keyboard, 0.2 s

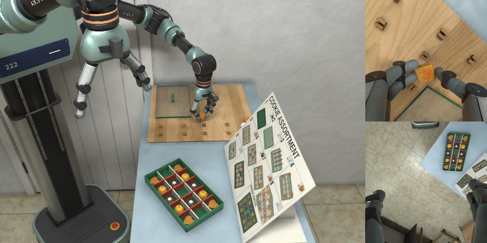R -139 362 532, 0 100 0, 74 0 67, 126, tips 0 -75 146, 12 74 147, -12 74 147. L 79 827 1074, 0 100 0, -81 0 -59, 25, tips 0 21 145, 12 -20 146, -12 -22 147. Base. Camera 1741, 0 63 78, 100 0 0

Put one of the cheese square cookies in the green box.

L> a18 r6 s39 e2 x15
